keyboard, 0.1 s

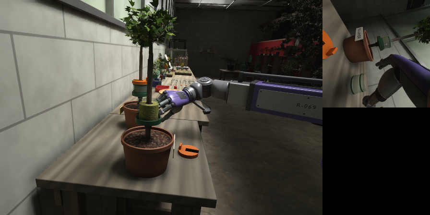R 0 232 639, -72 70 0, -41 -42 -81, 90, tips 15 -5 122, 24 99 120, 7 100 123, -8 32 78, -18 32 70. Base. Camera 1180, 2 29 96, 100 -5 0

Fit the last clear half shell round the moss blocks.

> f5 i3 q1 j2
